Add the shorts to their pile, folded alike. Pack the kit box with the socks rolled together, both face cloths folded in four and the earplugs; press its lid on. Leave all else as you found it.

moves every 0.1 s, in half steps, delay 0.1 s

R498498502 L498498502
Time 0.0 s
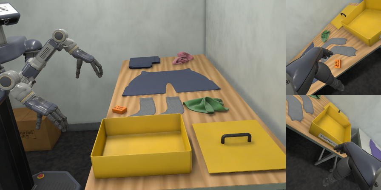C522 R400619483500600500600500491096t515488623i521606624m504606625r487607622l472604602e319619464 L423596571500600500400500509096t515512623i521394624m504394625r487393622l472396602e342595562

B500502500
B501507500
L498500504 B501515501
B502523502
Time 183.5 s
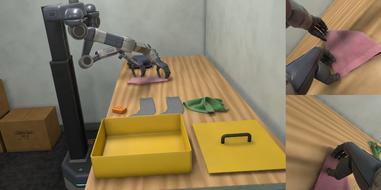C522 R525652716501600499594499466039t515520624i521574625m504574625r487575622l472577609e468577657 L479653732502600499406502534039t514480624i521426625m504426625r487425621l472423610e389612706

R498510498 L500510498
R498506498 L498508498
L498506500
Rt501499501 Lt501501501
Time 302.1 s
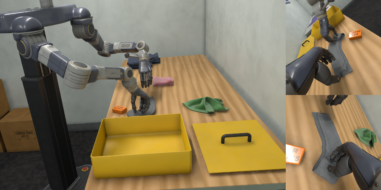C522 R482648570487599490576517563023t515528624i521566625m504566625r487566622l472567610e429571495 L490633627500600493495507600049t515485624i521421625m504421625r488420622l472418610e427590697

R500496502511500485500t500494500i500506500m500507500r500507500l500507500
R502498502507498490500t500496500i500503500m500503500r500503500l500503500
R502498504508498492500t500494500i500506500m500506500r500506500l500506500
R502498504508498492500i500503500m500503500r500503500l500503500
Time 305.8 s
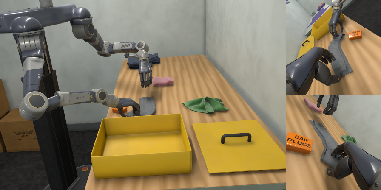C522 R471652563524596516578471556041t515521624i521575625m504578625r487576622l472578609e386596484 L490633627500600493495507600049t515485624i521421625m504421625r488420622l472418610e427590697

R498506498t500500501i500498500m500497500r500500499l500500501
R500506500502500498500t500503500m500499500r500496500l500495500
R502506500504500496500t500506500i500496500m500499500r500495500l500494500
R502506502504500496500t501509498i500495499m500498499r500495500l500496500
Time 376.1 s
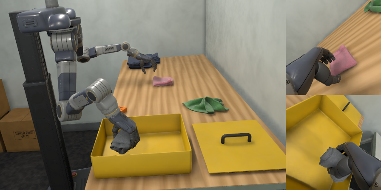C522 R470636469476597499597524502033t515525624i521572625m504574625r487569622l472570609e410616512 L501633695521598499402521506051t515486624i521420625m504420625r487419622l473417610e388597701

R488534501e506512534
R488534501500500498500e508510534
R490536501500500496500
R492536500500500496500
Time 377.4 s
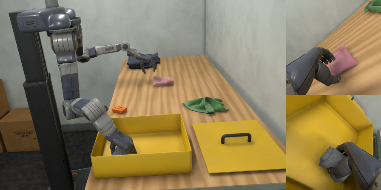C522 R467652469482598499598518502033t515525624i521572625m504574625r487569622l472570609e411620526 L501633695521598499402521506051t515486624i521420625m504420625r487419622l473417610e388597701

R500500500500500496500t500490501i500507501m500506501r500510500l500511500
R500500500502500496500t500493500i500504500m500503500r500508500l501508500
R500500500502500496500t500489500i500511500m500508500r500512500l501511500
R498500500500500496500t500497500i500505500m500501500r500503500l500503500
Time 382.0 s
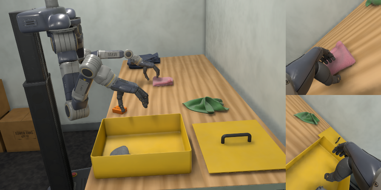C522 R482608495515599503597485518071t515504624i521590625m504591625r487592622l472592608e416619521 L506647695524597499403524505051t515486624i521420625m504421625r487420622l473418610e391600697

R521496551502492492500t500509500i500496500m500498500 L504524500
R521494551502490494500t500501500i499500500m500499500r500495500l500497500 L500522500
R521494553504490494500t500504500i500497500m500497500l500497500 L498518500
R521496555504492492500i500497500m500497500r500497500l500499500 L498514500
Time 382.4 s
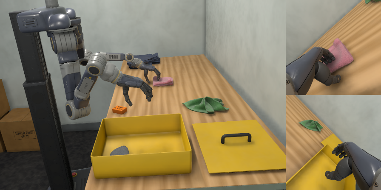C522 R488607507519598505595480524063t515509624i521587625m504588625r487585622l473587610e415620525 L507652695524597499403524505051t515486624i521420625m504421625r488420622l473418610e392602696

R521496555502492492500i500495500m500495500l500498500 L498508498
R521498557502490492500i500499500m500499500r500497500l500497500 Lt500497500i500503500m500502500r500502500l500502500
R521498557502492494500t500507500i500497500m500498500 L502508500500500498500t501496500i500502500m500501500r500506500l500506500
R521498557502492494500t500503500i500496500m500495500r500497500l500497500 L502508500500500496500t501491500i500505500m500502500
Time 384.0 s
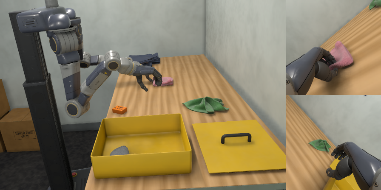C522 R501605543531594514586466539044t515518624i521577625m504576625r488577622l473579609e413621534 L510653695540591498409540504015t516464622i520435624m504433624r488435622l473433610e389605693

L502504500499500484500t500496499r500503500
L500502500499500484500t500496499i500504500l500502500
L500500500499500490500t500496499m500503499r500502500l500502500
Lt500495499i500505499m500503499r500502500
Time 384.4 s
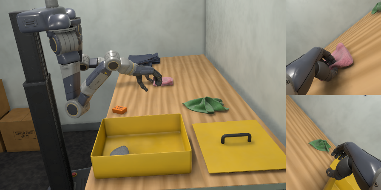C522 R501606543531594514586466539044t515517624i521577625m504576625r488577622l473579609e413622534 L511653695550587497414550504011t516463622i521437624m504435625r488438622l472436609e388608689

Lm500503500r500502500l500502500
Lt500495499m500503500r500502500
Li500505499
Lt500494499m500504499r500502500l500501500
Li500506499
Lr500503499l500502500
Lt500493498i500507498m501504499
Lr500503499l500502500
Lm500504499
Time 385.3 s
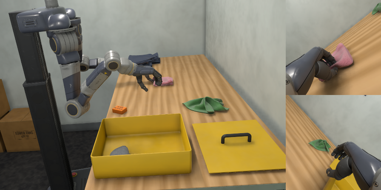C522 R501606543531594514586466539044t515517624i521577625m504576625r488577622l473579609e413622534 L511653695551586498414551504008t516462622i521439625m504438625r487441622l472440609e388609687

Lm500504499
Lr500502500
Lt500492498
hold
Li499507498
Lt500492497i499508498m500505498r500502500l500501500
L502490498500500498500
L510474497r500503499
L514460497500500496500m500504499e508478530
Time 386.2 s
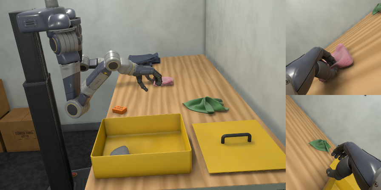C522 R501606543531594514586466539044t515517624i521577625m504576625r488577622l473579609e413622534 L511653695551586498414551504007t516461623i521439625m504439625r487443622l472442609e388609688

L516452497500500494500
L514450497
L514448495500500496500l500501500
L514444493500498496500t501491497
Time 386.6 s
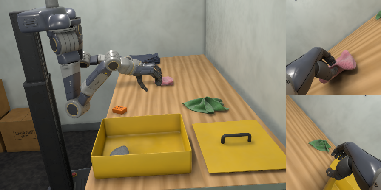C522 R502606543531594514586466539044t515517624i521577625m504576625r488577622l473579609e413622534 L515643695553585497416553504007t516461623i521439625m504440625r487444622l472442609e389603694

L515440489500496496500
L515438483500494496500
L513438479500494498500m500504498
L511440477502494498500
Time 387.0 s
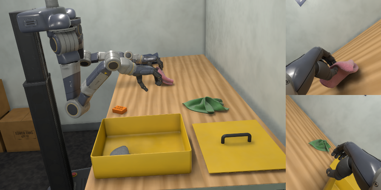C522 R501605543531594514586466539044t515517624i521577625m504576625r488577622l473579609e413622534 L519631693556583499417556501007t516461623i521439625m504440625r487444622l472443609e391604694

L507444476502494496500
L502450474500494496500
L498456470500494498500
L496460466500492500500
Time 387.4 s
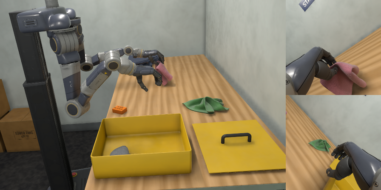C522 R501606543531594514586466539044t515517624i521577625m504576625r488577622l473579609e413622534 L521619687557582501418557498007t515461623i521439625m503440625r487444622l472443609e394609686

L494460462500492500500
L492462458500492500500
L491464454502490500500
L491466450502490500500
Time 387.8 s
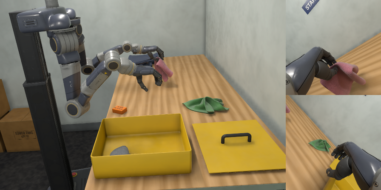C522 R501606543531594514586466539044t515517624i521577625m504576625r488577622l473579609e413622534 L520610680557582504418557493007t515461623i521439625m503440625r487444622l472443609e397613679

L491466446500492498500
L489470445500492498500
L487474443500492500500
L487476441500494500500
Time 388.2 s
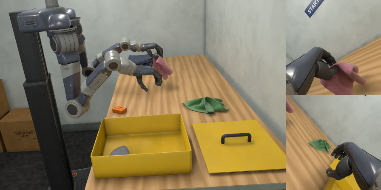C522 R501606543531594514586466539044t515517624i521577625m504576625r488577622l473579609e413622534 L518603668557582509419558488007t515461623i521439625m503440625r487444622l472443609e401616673

L487478441500494500500e520500491
L484484439500494500500e520498491
L482486439500494500500
L481488441500494500500
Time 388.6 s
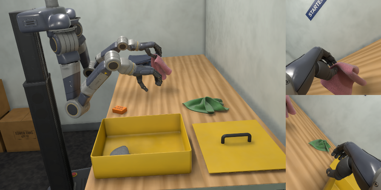C522 R502606543531594514586466539044t515517624i521577625m504576625r488577622l473579609e413621534 L515599655556582511420557483007t515461623i521439625m503440625r487444622l472443609e405616669

L481490443500494500500
L486496459
L493498482500498500500
hold
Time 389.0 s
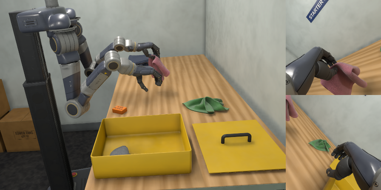C522 R501606543531594514586466539044t515517624i521577625m504576625r488577622l473579609e413621534 L512597644556582514421557480007t514461623i521439625m503440625r487444622l472443609e408617666

hold
hold
hold
hold
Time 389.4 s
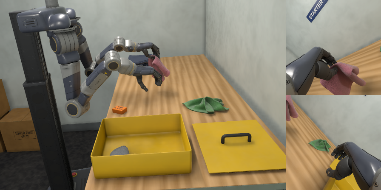C522 R502606543531594514586466539044t515517624i521577625m504576625r488577622l473579609e413621534 L512597643556582514421557480007t514461623i521439625m503440625r487444622l472443609e409616666

hold
hold
hold
hold
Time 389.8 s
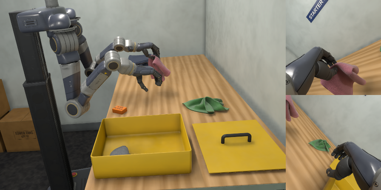C522 R502606543531594514586466539044t515517624i521577625m504576625r488577622l473579609e413621534 L512597643556582514421557480007t514461623i521439625m503440625r487444622l472443609e409616666

hold
hold
hold
hold
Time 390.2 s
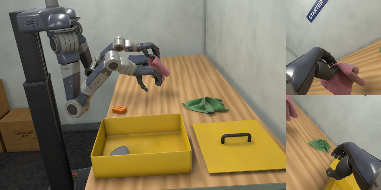C522 R502606543531594514586466539044t515517624i521577625m504576625r488577622l473579609e413621534 L512597643556582514421557480007t514461623i521439625m503440625r487444622l472443609e409616666

hold
hold
hold
hold
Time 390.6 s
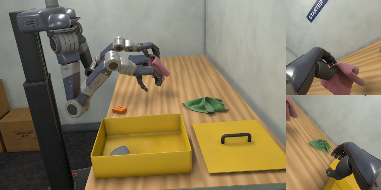C522 R502606543531594514586466539044t515517624i521577625m504576625r488577622l473579609e413621534 L512597643556582514421557480007t514461623i521439625m503440625r487444622l472443609e409616666

hold
hold
hold
hold
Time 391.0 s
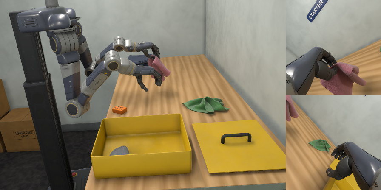C522 R502606543531594514586466539044t515517624i521577625m504576625r488577622l473579609e413621534 L512597643556582514421557480007t514461623i521439625m503440625r487444622l472443609e409616666

L498498500
hold
hold
hold
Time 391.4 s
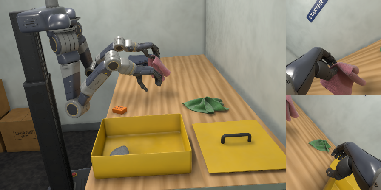C522 R502606543531594514586466539044t515517624i521577625m504576625r488577622l473579609e413621534 L512597643556582514421557480007t514461623i521439625m503440625r487444622l472443609e409616666

hold
hold
hold
hold
B500499500
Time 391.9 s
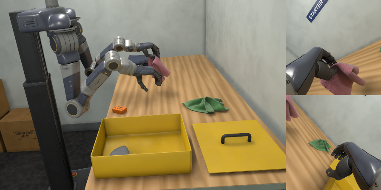C522 R502606543531594514586466539044t515517624i521577625m504576625r488577622l473579609e413621534 L512597643556582514421557480007t514461623i521439625m503440625r487444622l472443609e409616666

B499493497
B498484494
B497475490
B496466487
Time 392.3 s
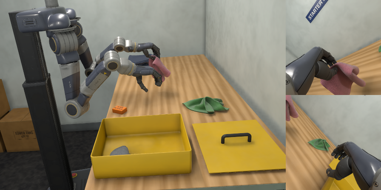C522 R501605540531594513586466538044t515517624i521577625m504576625r488577622l473579609e412621531 L513597640556582513420557480007t514461623i521439625m503440625r487444622l472443609e409616663

B494458483
B493452481
B493446479
B492441477
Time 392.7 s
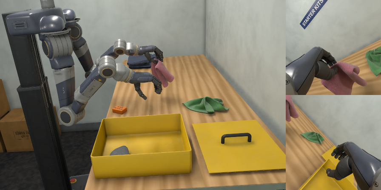C522 R499606515532594512588466534044t515517624i521577625m504576625r488577622l473579609e410621511 L516597615556582510419557484007t515461623i521439625m503440625r487444622l472443609e414616643

B491438475
B491436474
B491435474
B491435474
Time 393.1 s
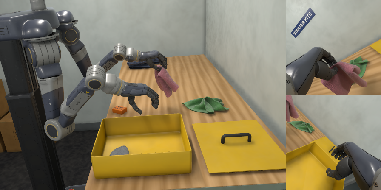C522 R494606479532594510590466527044t515517624i521577625m504576625r488577622l473579609e405621482 L518597577557582506419557490007t515461623i521439625m503440625r487444621l472443609e418616613

B491436474
B491439475
B492444477
B493449480
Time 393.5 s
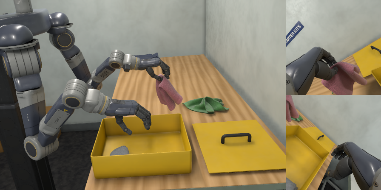C522 R486606441533594508592466520044t515517624i521577625m504576625r488577622l473579609e397621452 L517597537557582502418557497007t515461623i521439625m503440625r487444621l472443609e421616582

B494455483
B495462485
B496471488
B497479491
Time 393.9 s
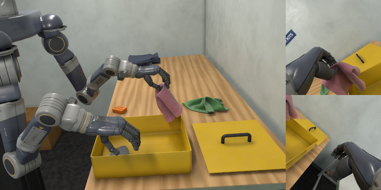C522 R478606415534594506593466515044t515517624i521577625m504576625r487577622l473579609e390621431 L515597509557582499418557502007t516461623i521439625m503440625r487444621l472443609e421616559

B499488495
hold
hold
hold
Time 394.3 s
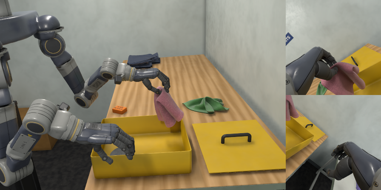C522 R475606407534594505593466513044t515517624i521577625m504576625r487577622l473579609e388621424 L513597501557582498418557503007t516461623i521439625m503440625r487445621l472443609e421616552

hold
hold
hold
hold
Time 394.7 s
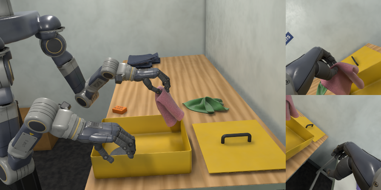C522 R475606408534594505593466513044t515517624i521577625m504576625r487577622l473579609e388621425 L514597502557582498418557503007t516461623i521439625m503440625r487445621l472443609e421616552

hold
hold
hold
hold
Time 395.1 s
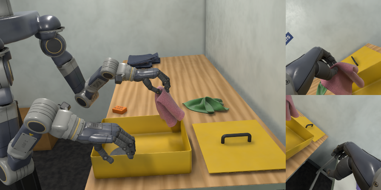C522 R475606408534594505593466513044t515517624i521577625m504576625r487577622l473579609e388621425 L514597501557582498418557503007t516461623i521439625m503440625r487445621l472443609e421616552

hold
hold
hold
hold
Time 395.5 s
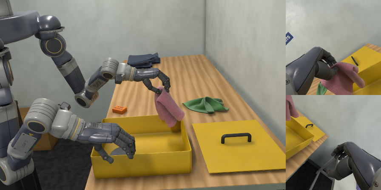C522 R475606408534594505593466513044t515517624i521577625m504576625r487577622l473579609e388621425 L514597501557582498418557503007t516461623i521439625m503440625r487445621l472443609e421616552

hold
hold
hold
hold
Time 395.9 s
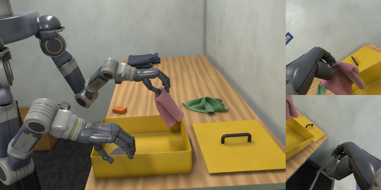C522 R475606408534594505593466513044t515517624i521577625m504576625r487577622l473579609e388621425 L514597501557582498418557503007t516461623i521439625m503440625r487445621l472443609e421616552

hold
hold
hold
hold
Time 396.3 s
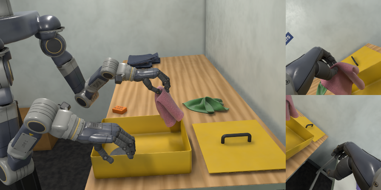C522 R475606408534594505593466513044t515517624i521577625m504576625r487577622l473579609e388621425 L514597501557582498418557503007t516461623i521439625m503440625r487445621l472443609e421616552

hold
hold
hold
hold
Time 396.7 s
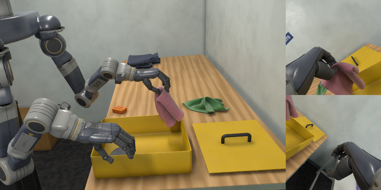C522 R475606408534594505593466513044t515517624i521577625m504576625r487577622l473579609e388621425 L514597501557582498418557503007t516461623i521439625m503440625r487445621l472443609e421616552

hold
hold
L492512500500500498500
L488528501500500496500
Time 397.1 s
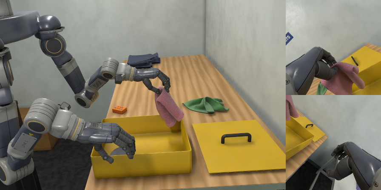C522 R475606408534594505593466513044t515517624i521577625m504576625r487577622l473579609e388621425 L514597501557582498418557503007t516461623i521439625m503440625r487445621l472443609e421616552

L488536499500500494500
L490536501500500492500
L490538501500502492500
L490542501500502492500
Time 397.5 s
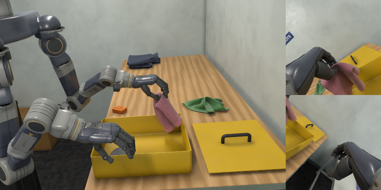C522 R475606408534594505593466513044t515517624i521577625m504576625r487577622l473579609e388621425 L512604501560580498420560503006t516461623i521439625m503440625r487445621l472443609e409620548

L494544500500500492500
L496546500500500494500
L498548500500500494500
L498550502500500492500
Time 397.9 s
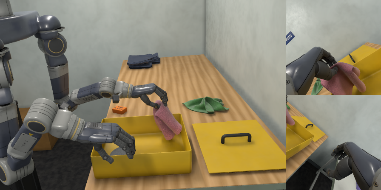C522 R475606408534594505593466513044t515517624i521577625m504576625r487577622l473579609e388621424 L511614501564577497424564503006t516461622i521439625m503440625r487445621l472443609e395622540

L498546502500500494500
L496540500500500496500
L484530501
L468522502500500504500
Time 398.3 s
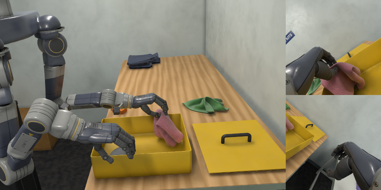C522 R475606408534594505593466513044t515517624i521577625m504576625r487577622l473579609e388621424 L511624501567574497426568503006t516461622i521439625m503440625r487445621l472443609e386621534

L456516501500500506500
L450514501500500506500
L452514503501500510500
L458514502501500512500
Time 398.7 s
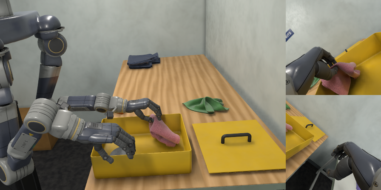C522 R475606408534594505593466513044t515517624i521577625m504576625r487577622l473579609e388621424 L502629501565576497424565504006t516461622i521439625m503440625r487445621l472443609e375618526

L462514502501500512500
L464512502501500512500
L466510502501500512500
L470508502501500512500
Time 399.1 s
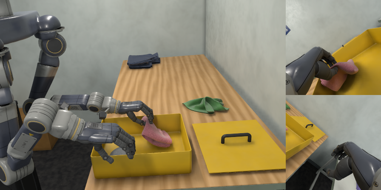C522 R475606408534594505593466513044t515517624i521577625m504576625r487577622l473579609e388621424 L494632501558582497418558504007t516461623i521439625m503440625r487445621l472443609e368615525

L482506501
L492502500i500508498
L498500500
hold
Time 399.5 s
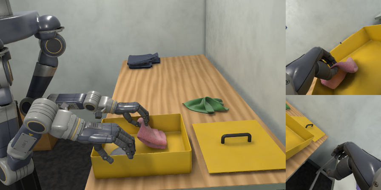C522 R475606408534594505593466513044t515517624i521577625m504576625r487577622l473579609e388621424 L489634501553585498415553504007t516462623i521440625m503440625r487445621l472443609e365614526

hold
Lr500501500
L496502500500500502500m501504499
L490510499500498508500
L484518499501498514500
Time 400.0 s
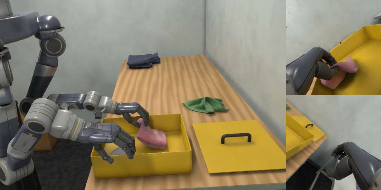C522 R475606408534594505593466513044t515517624i521577625m504576625r487577622l473579609e388621424 L489634501552585498415552504007t516462623i521440625m504441625r487445621l472443609e366614526

L480524499501498516500t500490497
L480524497501498516500l500501500
L482526497499498518500m500504499
L484528499499500520500t501489496i500508497r500501500
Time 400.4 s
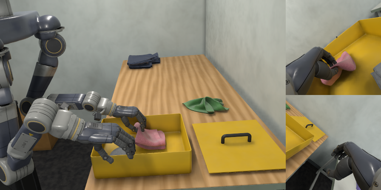C522 R475606408534594505593466513044t515517624i521577625m504576625r487577622l473579609e388621424 L485640500541591499409541503007t516463623i521440625m504441625r487445621l472444609e366614526

L484528499501500520500t501488496
L484526499501500518500
L486524501501500518500e512504497
L488524499501500518500e514506499
